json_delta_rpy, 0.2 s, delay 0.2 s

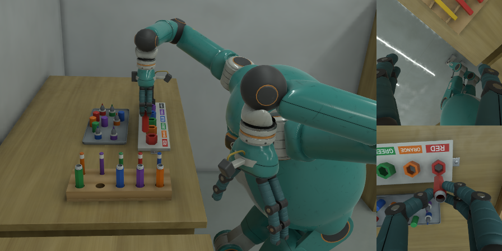R 407 -193 130, 0 2 -100, 2 100 2, 11, tips 0 -15 145, 12 13 146, -12 12 146. L 239 498 215, 0 0 -100, 57 -82 0, 126, tips 0 75 145, 12 -74 147, -12 -74 147. Base. Camera 434 1098 653, -12 -91 -40, -99 11 5

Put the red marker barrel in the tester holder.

{"right": {"position": {"x": -10.4, "y": 0.3, "z": -2.2}, "rotation": {"roll": 0.4, "pitch": 0.3, "yaw": 0.1}, "grip": 0.00}}
